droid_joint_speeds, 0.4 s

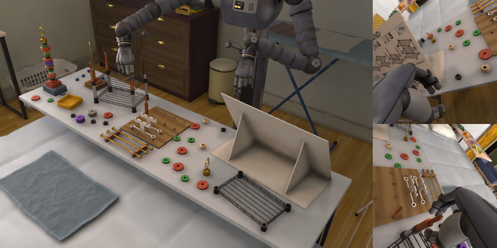R joints 40 53 -37 78 81 -59 -30, 601 -358 199, 0 5 -100, 81 58 3, 28, tips 15 25 124, 23 68 125, 6 68 125, -10 41 64, -22 40 58. L joints 19 29 -49 129 1 -100 63, 420 120 176, 0 0 -100, -99 -17 0, 28, tips 15 -25 124, 24 -68 125, 6 -68 125, -10 -40 66, -21 -39 60. Torso joints 815. Base. Camera 1816 621 982, -72 -40 -57, -49 87 0

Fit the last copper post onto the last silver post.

[0.09, 0.06, -0.03, 0.37, -0.29, -0.10, 0.63, 0.71, 0.000, 0.000, 0.000, 0.000, 0.000, 0.000, 0.000, 0.000, 0.000, 0.000, -0.002, 0.003, 0.002, -0.004, 0.006, 0.00, 0.00, 0.00, 0.00, 0.00, 0.00, 0.00, 0.71, 0.000, 0.000, 0.000, 0.000, 0.000, 0.000, 0.000, 0.000, 0.000, 0.000, 0.000, 0.000, 0.000, 0.000, 0.000, 0.000, 0.000, 0.000, 0.000]
